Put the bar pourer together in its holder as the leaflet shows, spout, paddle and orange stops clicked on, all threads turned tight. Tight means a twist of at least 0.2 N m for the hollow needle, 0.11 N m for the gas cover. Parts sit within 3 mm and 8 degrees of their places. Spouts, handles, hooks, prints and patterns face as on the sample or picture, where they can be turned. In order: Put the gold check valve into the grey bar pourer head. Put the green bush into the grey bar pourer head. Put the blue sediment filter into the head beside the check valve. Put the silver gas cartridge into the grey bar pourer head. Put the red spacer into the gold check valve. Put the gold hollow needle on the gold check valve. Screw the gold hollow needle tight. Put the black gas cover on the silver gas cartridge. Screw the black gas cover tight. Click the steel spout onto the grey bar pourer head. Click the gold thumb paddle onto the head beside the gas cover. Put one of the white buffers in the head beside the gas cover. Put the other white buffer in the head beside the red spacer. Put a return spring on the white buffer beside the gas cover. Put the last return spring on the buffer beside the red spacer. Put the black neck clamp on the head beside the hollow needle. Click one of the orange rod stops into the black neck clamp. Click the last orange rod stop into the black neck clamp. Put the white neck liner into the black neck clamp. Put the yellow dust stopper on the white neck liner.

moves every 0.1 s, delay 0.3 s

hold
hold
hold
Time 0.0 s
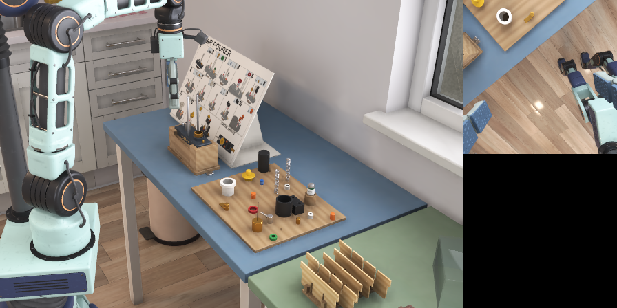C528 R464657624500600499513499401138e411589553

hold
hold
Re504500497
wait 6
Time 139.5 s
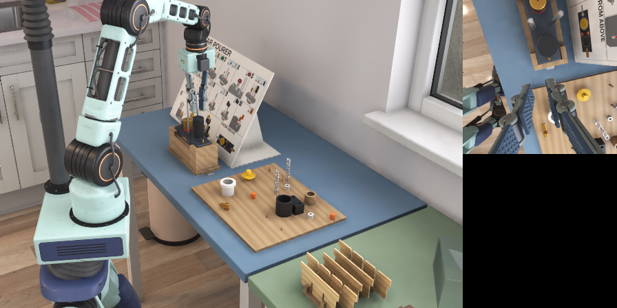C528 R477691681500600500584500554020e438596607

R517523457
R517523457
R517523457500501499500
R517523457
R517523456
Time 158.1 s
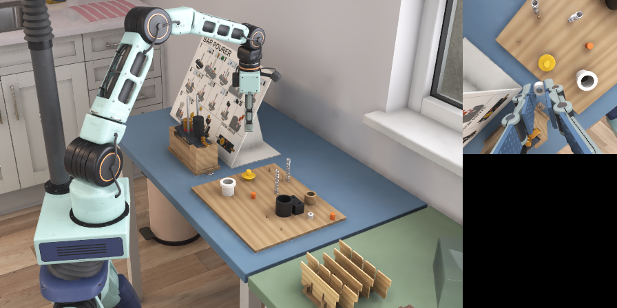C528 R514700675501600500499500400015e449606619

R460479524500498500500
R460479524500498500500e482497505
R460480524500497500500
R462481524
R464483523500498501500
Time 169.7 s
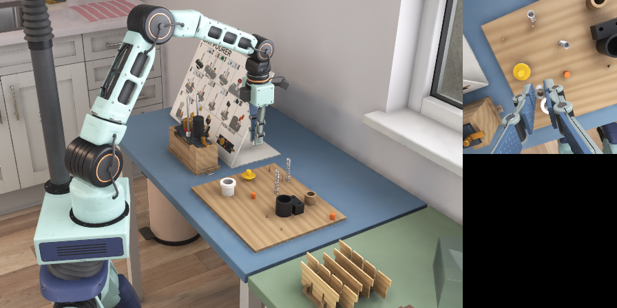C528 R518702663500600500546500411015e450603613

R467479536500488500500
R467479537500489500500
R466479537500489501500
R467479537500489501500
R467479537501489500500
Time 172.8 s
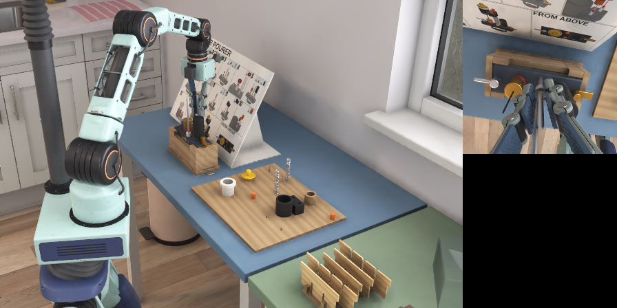C528 R475708709500600500583500444015e440613632

hold
hold
R500500500
hold
hold
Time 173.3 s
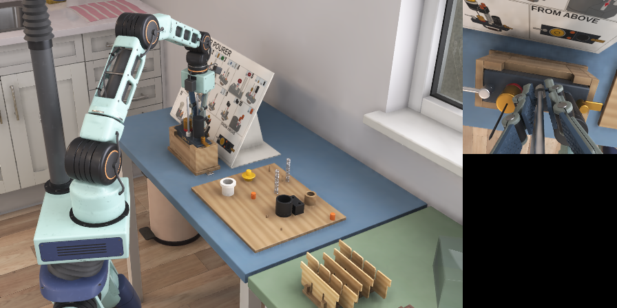C528 R476717709500600500583500444015e441615634

hold
R500500500500500500510
R500500500500500500505
hold
hold
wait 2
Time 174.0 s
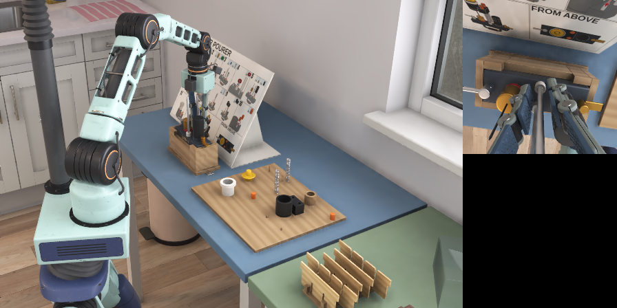C528 R476717709500600500583500444021e441615634

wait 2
R500492500
R500482500
R500469500
R500459500
R500452499
R500449499
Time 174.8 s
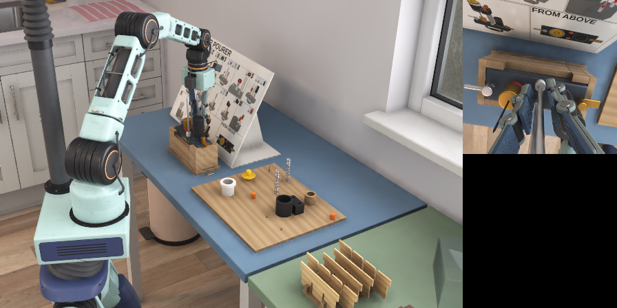C528 R475713709500600500583500444020e440614633

R501452499
R504458498
R512471493500502500500
R520484488500504500500
R528499484499505500500
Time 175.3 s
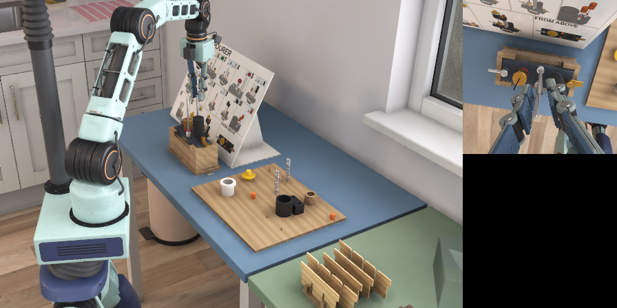C528 R475688709500600500583500444020e439609628

R535510481499505500500
R539518478500506500500
R542519475500507500500
R542519475500507500500
R543520475500507500500
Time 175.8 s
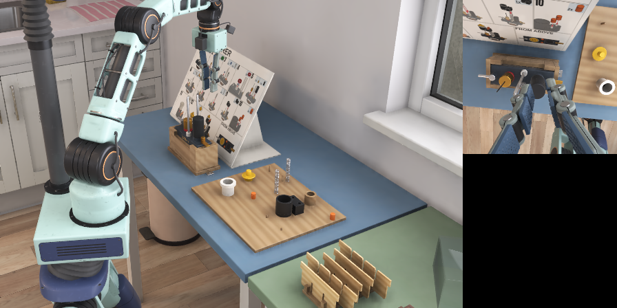C528 R490682701500600500578500437020e445609625

R543521475500507500500
R542520475500507499500e516508499
R542520475500507499500e517509500
R542520476500507500500
R544519476500508500500
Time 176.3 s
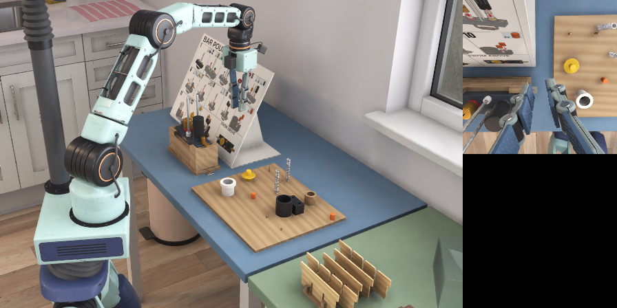C528 R513693687499600500569500427020e455612623

R543520475500507499500
R541521476500507499500
R538522477500507499500
R530525483500505500500
R519526489501503500500
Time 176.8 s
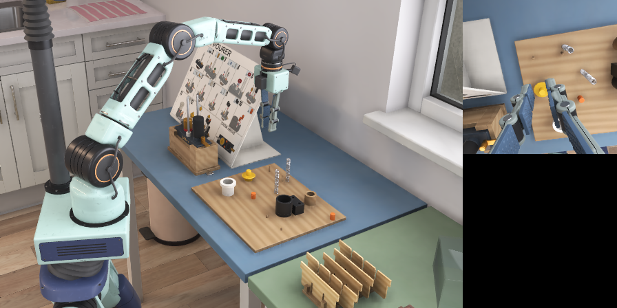C528 R534703675500600500559500420020e465618622

R509522495
R502516498
R500509500
hold
hold
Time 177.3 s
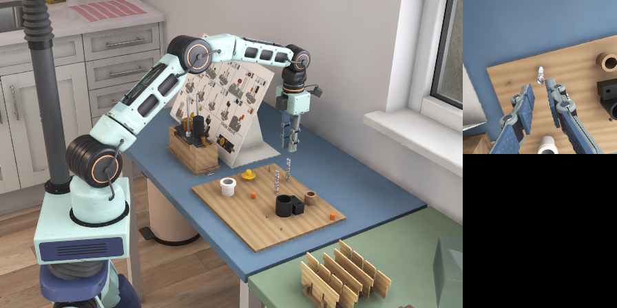C528 R548716667499600501553501415020e475626621

hold
R500505500
R500512500
R500517500
R500517500
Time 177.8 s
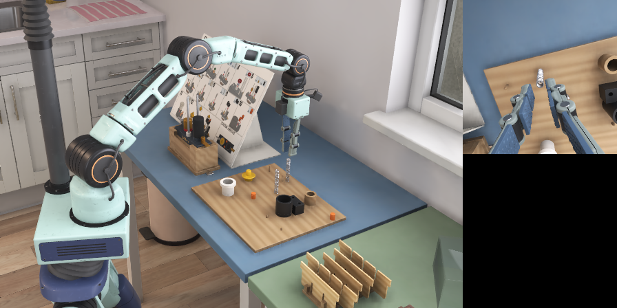C528 R548719667500600501553501415020e475627621

R500514500
R500510500
R500505500
hold
hold
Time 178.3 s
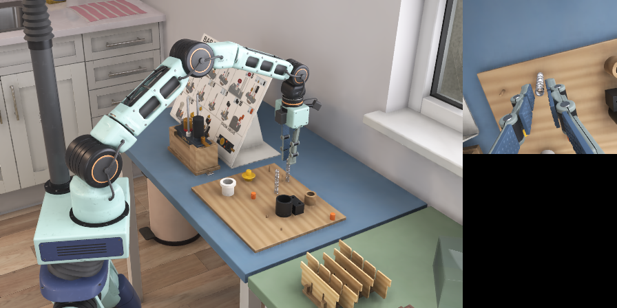C528 R548726667500600500553501415020e476629622

R500499500499500499488
hold
R500500500500500500500
R500500500
hold
hold
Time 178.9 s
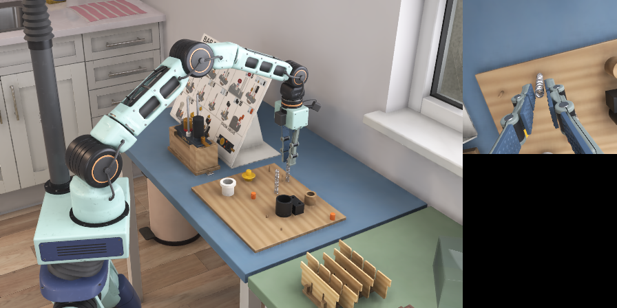C528 R548727667501600500553499415014e476629623

R500500500500500500495
R500500500500500500504
hold
hold
hold
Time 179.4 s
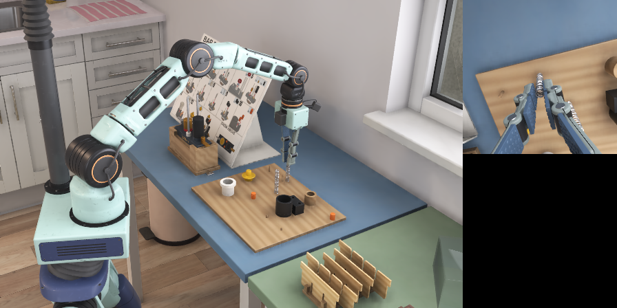C528 R548727667500600500553500415012e476629623

hold
R500492500
R499483500
R496472502
R491465504
R481463509
R472465513
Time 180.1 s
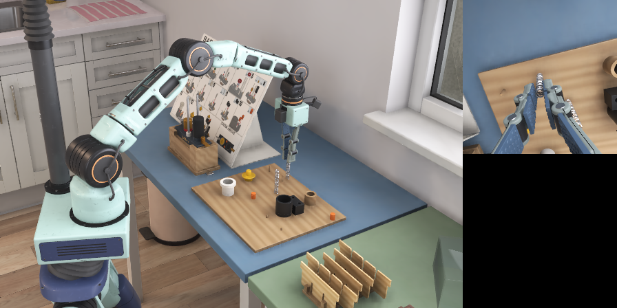C528 R547722667500600500553500415012e475627622

R465470516
R461473517
R460474518
R460473519
R460474519
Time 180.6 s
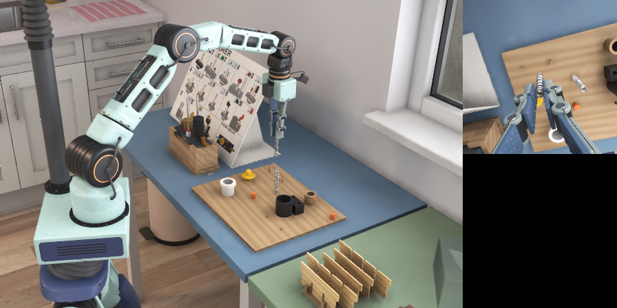C528 R536705672501600500553500415012e466617621

R460474518e476488501
R460474518
R461474519
R461474519
R460474519
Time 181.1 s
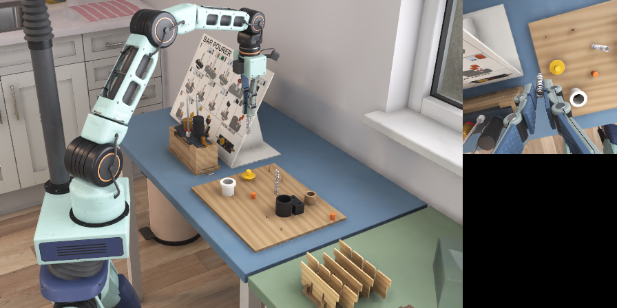C528 R512689683501600500553500415012e449607620

R460474518
R461474518
R461474518500500501500
R461475518
R464478517
